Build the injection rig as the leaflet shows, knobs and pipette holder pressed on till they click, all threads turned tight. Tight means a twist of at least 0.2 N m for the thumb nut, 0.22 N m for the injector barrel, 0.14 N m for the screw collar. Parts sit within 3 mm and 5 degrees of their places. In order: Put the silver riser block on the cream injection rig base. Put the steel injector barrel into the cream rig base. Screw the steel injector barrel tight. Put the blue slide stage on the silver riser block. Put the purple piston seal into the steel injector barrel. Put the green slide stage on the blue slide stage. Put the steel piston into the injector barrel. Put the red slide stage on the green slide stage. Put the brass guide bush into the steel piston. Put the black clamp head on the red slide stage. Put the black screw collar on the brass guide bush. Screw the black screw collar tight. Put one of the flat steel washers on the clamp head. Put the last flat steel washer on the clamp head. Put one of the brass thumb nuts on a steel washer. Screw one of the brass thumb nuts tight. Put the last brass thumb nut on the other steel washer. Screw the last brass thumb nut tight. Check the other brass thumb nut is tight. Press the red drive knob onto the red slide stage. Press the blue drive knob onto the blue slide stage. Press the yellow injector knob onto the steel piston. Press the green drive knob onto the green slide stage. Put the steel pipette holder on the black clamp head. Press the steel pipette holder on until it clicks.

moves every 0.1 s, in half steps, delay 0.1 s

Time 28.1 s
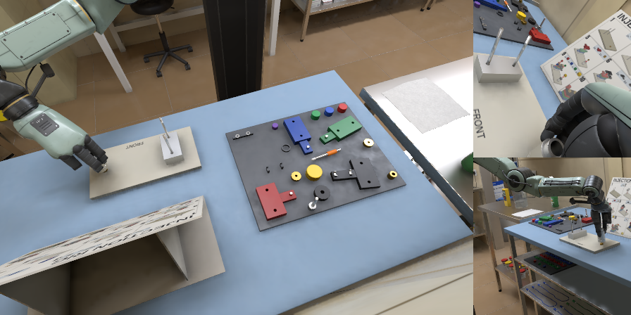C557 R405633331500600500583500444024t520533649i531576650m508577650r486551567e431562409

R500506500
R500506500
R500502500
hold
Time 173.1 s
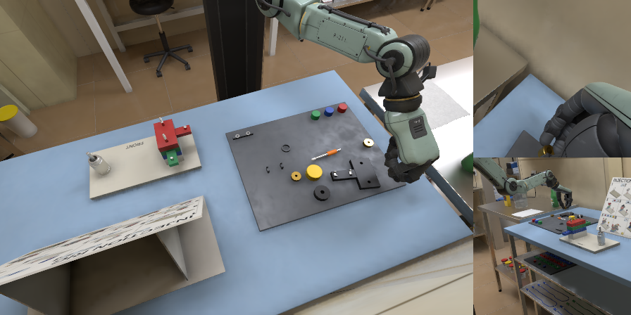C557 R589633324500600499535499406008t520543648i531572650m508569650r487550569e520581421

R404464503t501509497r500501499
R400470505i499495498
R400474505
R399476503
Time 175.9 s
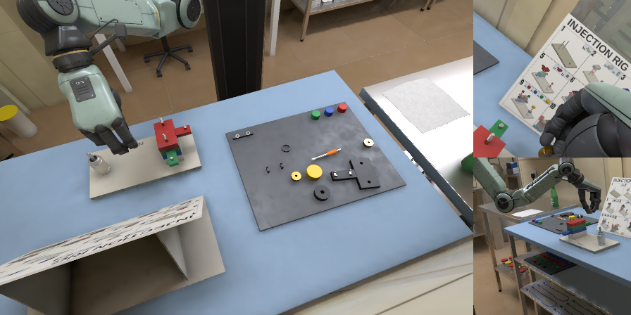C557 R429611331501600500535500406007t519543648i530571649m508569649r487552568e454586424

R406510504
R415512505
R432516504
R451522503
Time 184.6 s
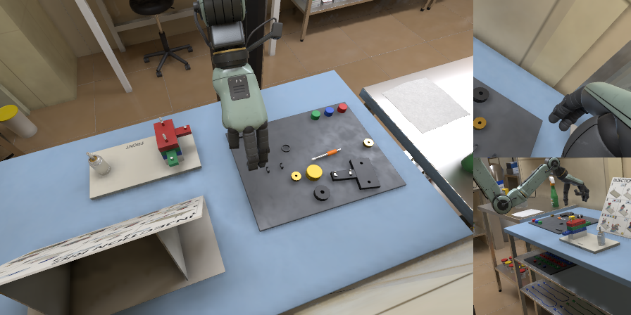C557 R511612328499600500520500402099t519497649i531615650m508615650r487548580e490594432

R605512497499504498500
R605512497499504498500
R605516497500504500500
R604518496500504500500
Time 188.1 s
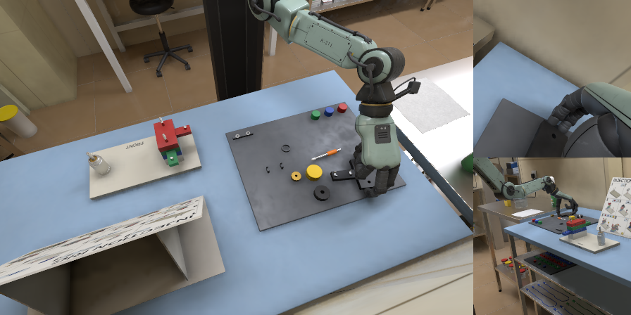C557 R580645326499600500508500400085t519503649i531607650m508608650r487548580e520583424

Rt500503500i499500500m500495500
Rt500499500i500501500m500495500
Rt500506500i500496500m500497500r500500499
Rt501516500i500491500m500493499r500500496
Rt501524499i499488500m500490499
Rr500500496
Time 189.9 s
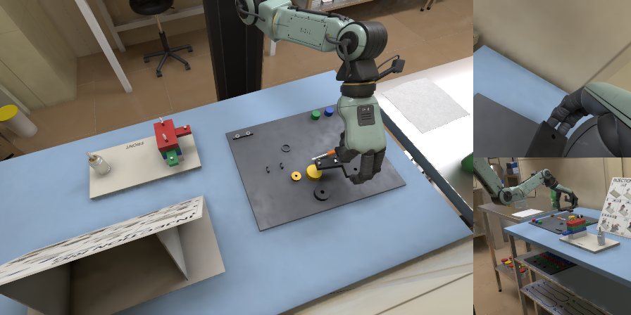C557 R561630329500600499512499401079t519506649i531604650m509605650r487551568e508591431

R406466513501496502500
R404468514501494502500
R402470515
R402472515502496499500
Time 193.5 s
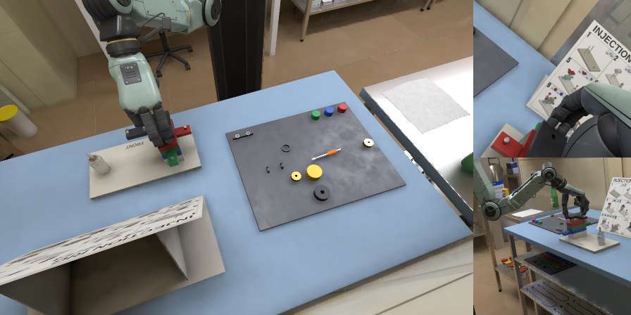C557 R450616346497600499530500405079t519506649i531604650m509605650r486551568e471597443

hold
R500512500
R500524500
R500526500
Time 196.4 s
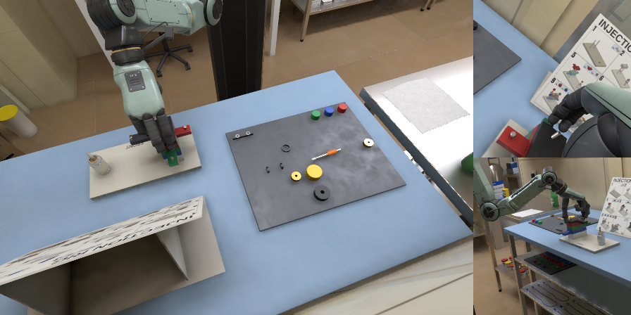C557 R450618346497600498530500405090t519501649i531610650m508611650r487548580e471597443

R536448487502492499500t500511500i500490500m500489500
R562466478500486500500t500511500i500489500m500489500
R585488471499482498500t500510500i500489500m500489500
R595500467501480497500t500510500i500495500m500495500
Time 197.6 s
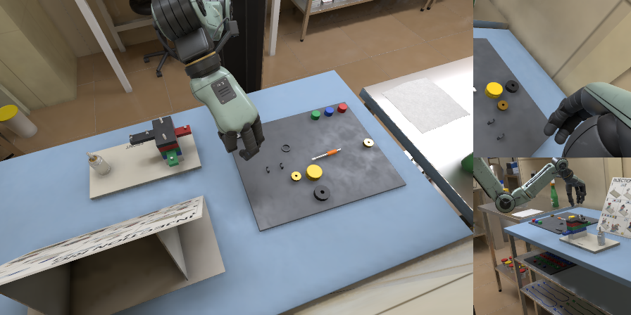C557 R503613328498600500564501423046t520524649i531589650m508589650r487549579e484591425

R591516469499480498500t500497500i500501500m500502500
R593520468499480498500r500500502
R593522468498480496500i500501500
R591524469498482496500
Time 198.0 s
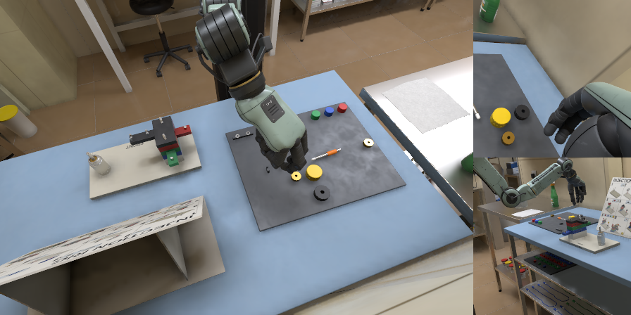C557 R524617321498600500575501434048t519523648i531589650m508590649r487548580e491586417

R586526468499482498500
R579530471499482498500
R572536474499484498500
R552540480497486499500
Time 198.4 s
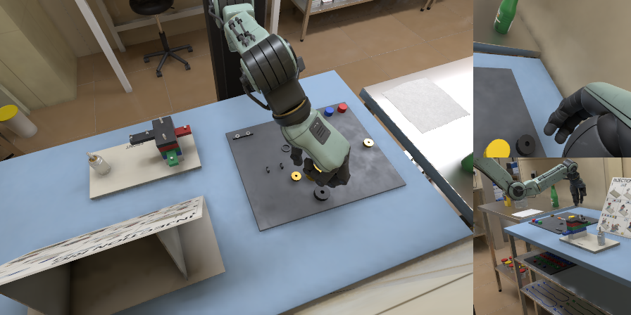C557 R543624314499600501584501446048t519523648i531590650m508590649r487549580e498579408

R534538488497490497500
R515524494
R501506497499498498500
hold
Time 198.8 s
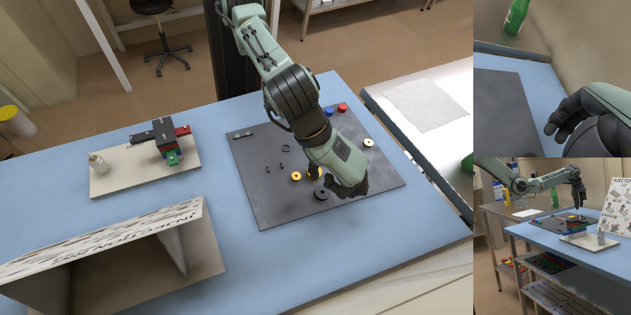C557 R550630312500600500587500451048t519523648i531590650m508590649r487549580e500577405

hold
R500502500
hold
R500514500
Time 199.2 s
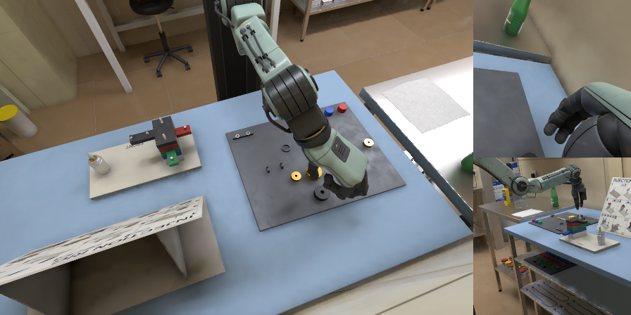C557 R550630312500600500588500452048t519523648i531590650m508590649r487549580e500577405

R499536498498502501500
R499550498
R500552500498500501500
R500544500
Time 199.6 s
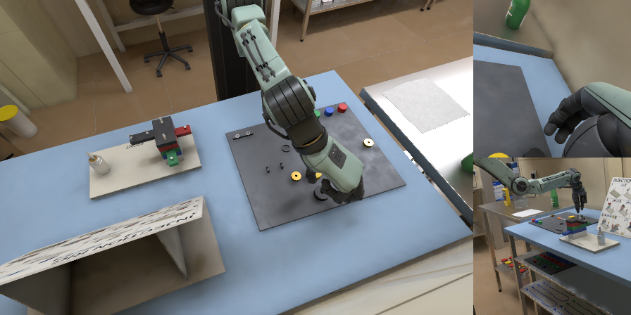C557 R550638312500600500587500451048t519523648i531590650m508590649r487549580e500577406

R498534501
R498522501
hold
hold
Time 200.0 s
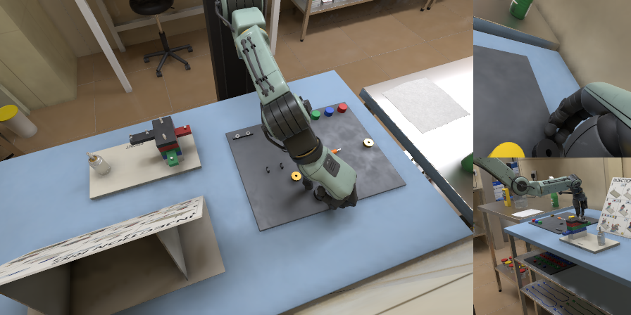C557 R550645312500600499587500451048t520522648i531590650m508590649r487549580e500577405

Rt500502500i500499500m500499500
Rt500505500i500496500m500496500
hold
Ri500496500m500496500
Rt500504500i500496500m500496500
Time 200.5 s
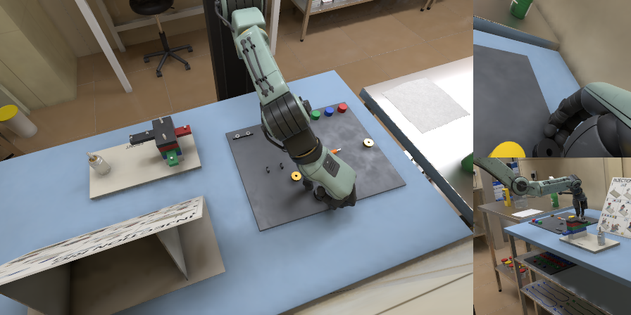C557 R549645312499600499587500451042t519525649i531586650m508586649r487549580e500577405

R502502499t500504500i500496500m500496500
Ri500496500m500496500
Rt500505500i500496500m500496500
Rt500506500i500496500m500496500
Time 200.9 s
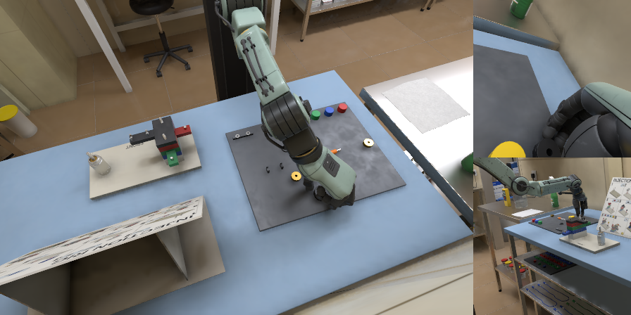C557 R549645312499600499587500451037t519526649i531582650m508582649r487549580e500577405

Rt500506500i500496500m500496500
Rt500507499i500496500m500496500
Rt500505499i499500500m499500500
Rt501509498i499499499m500499499r500500499
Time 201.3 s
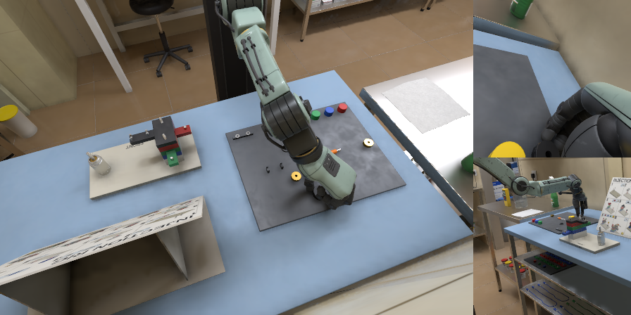C557 R549645312499600499587500451032t519527649i531578650m508578650r487549580e500577405

Rt501512498i499497499m500497499r500500496
Rt501513498i500495499m500496499
Rr500500496
Ri500494499m500495499r500500497
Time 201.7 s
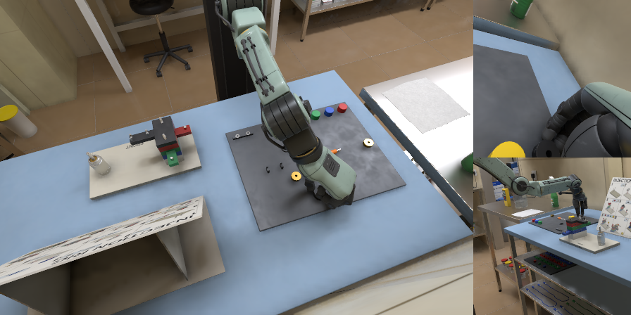C557 R549645312499600499587500451031t520529649i531579650m508579650r487549576e500577405

Rm500495498r500500497
Rr500500497
R500500500r500501497
R498480501
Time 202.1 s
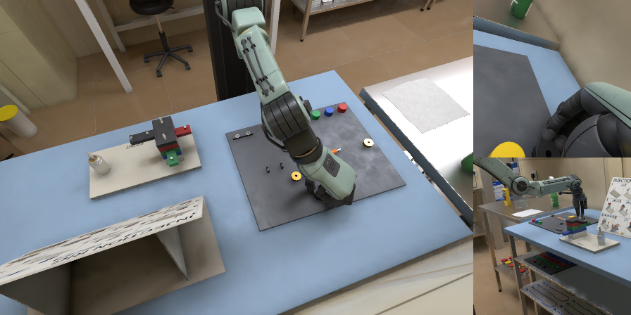C557 R549645312499600499587500451030t520529649i531578650m508578650r487549572e500577405

R489460500r500501497
R463450505
R435450510
R414458512t500512497r500501498
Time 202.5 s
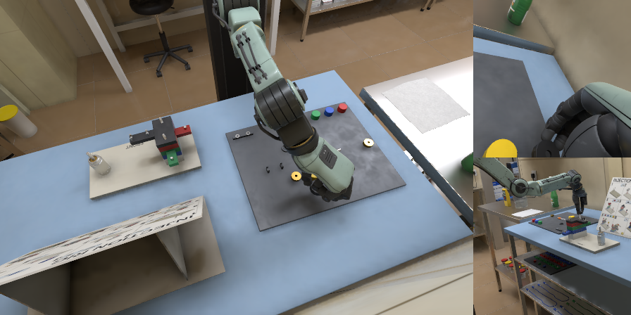C557 R542635313500600499587500451030t520529649i531578650m508578649r487550569e496580408

R405464511
R401468513
R401470513
R400476514
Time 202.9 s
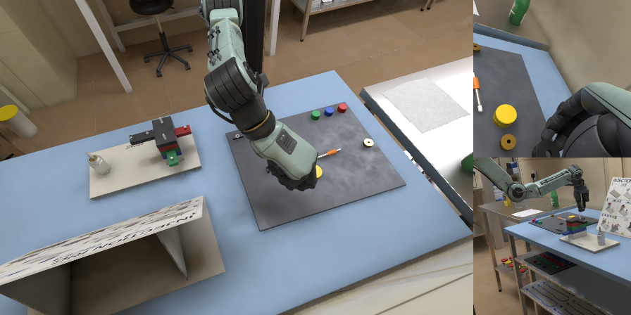C557 R520627316500600498587499451030t519529649i531579650m508578650r487551567e487583412

R399476512
R397478513
R398478514
R400480514
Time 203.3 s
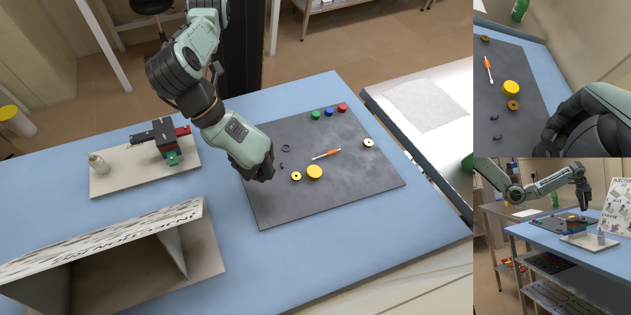C557 R498622319500600499587499451030t519529649i531579650m508578650r487551567e478584413

R399482512
R397482513
R397482513
R399484512
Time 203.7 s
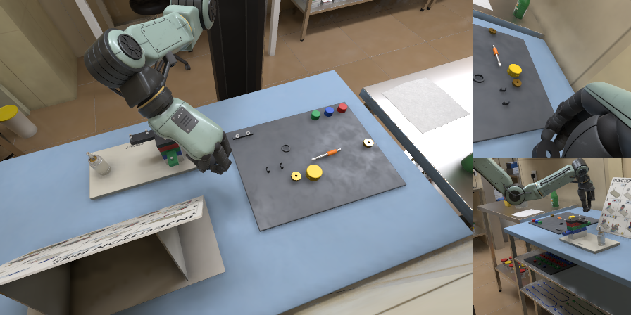C557 R475618322500600499587499451030t519529649i531579650m508578650r487551567e468583413

R400486514
R398486514t502511498r500501500
R397486513
R400488514
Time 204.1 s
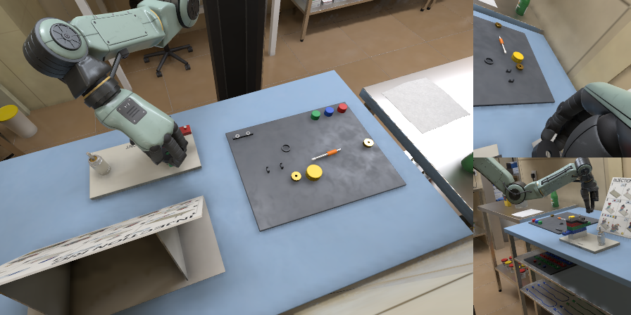C557 R452615325500600499587499451030t520529649i531579650m508578650r487552567e457579411

R400490514
R400492514
R399494512
R399496512
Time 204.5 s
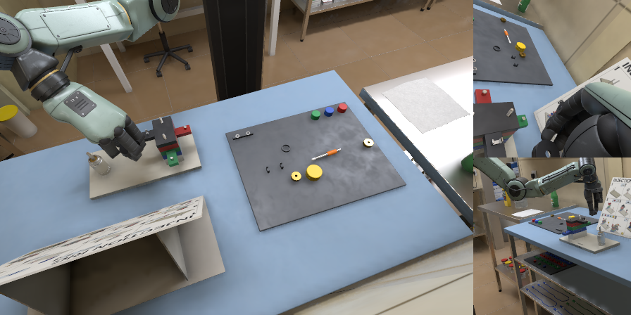C557 R430613328500600499587500451030t520529649i531579650m508578649r487552567e446572410

R401500513
R410504514
R422510511
R444518506501500502500
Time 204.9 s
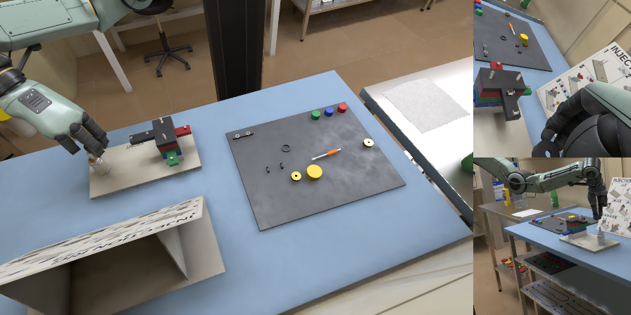C557 R409614330500600500587499451030t520529649i531579650m508578649r487552567e434563408

R463522505
R482514503
R496504502
R502500499
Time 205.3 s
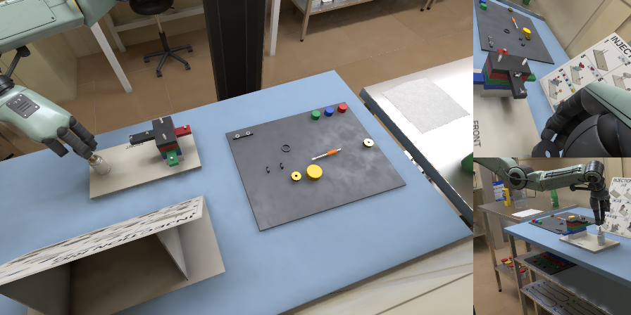C557 R404617331500600500587500451030t520529649i531579650m508578649r487552567e431559407

hold
hold
R502508499
R502516499
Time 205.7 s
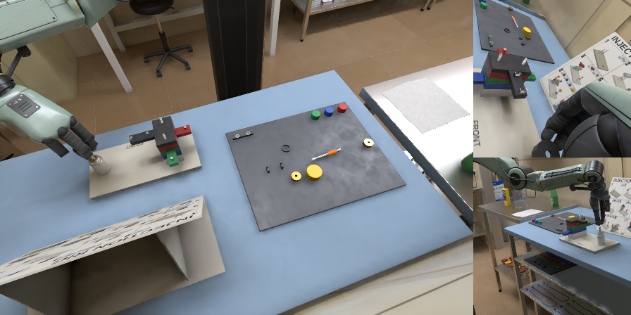C557 R404618331500600500587500451030t520529649i531579650m508578649r487552567e431560407

R502516499
R500512500
R500510500
R500510500
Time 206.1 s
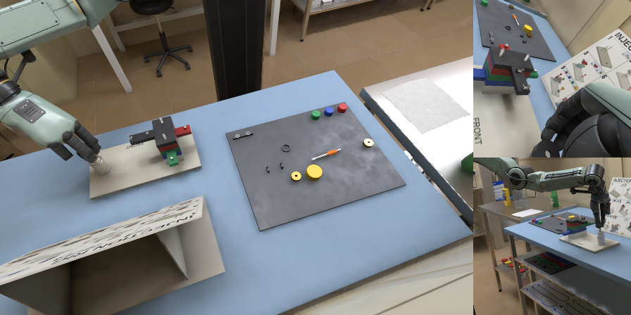C557 R405621331500600500587500451030t520529649i531579650m508578649r487552567e431559407

hold
hold
hold
R500516500t501516497i498491498m500493498
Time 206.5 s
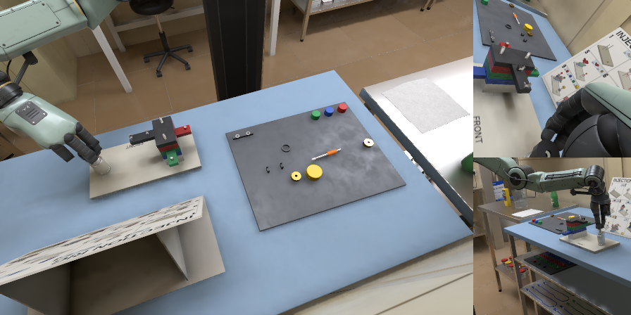C557 R405622331500600500587500451030t520529649i531579650m508578649r487552567e431559407

R500532500t501519496i498490497m500492497
R500532500t501520495m500491497
R500522500500502500500i499489497
R499512498500520500500i499490497
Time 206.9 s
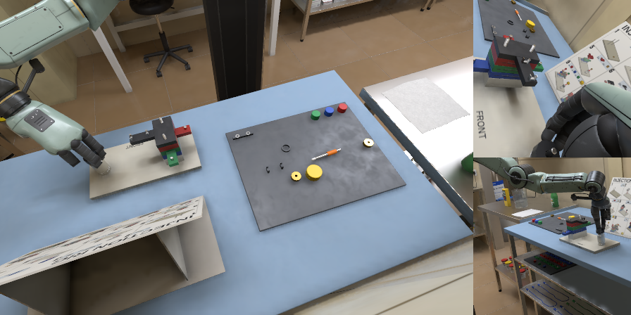C557 R405628331500600500587500451029t519530649i531578650m509578649r487552567e430558406

R500504500500538500500
R501500502498544501500
R501500502498544501500
R500502500500552500500
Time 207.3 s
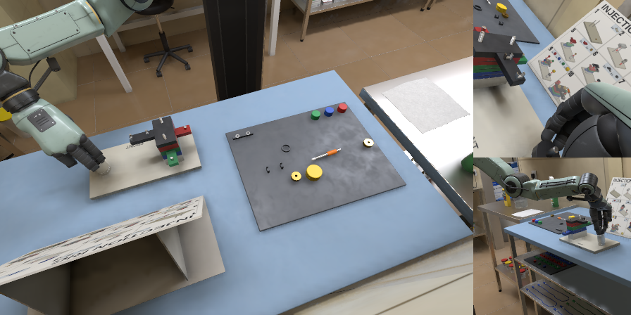C557 R405629331499600500568500426029t518530649i531578650m509578650r487552567e436571415

R500502500499564498500
R501502502499570498500
R502502499500570500500
R502502499501570502500
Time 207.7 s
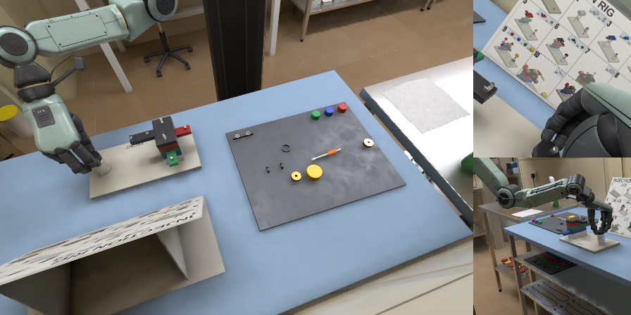C557 R404629331500600500522500402029t518530649i531578650m509578650r487552567e447583425

R500502500498568501500t504519496
R503502501498566501500
R503502501500566500500
R502502499501564502500
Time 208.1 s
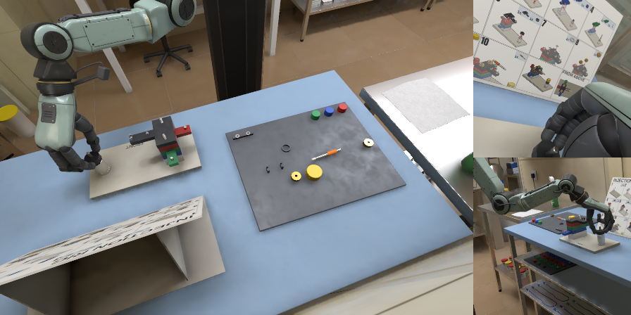C557 R404629331501600500470500404029t518530649i531578650m509578650r487552567e456589430

R502502499501562502500
R502502499501564502500
R502502499501564502500
R502502499500564500500
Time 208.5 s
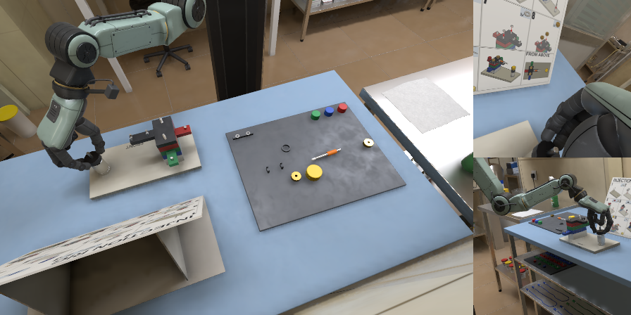C557 R404629331500600500429500430029t518530649i531578650m509578650r487552567e462591429

R502502499500564500500t505519495
R502502499503564501500
R504502498503568501500
R503502497503572501500
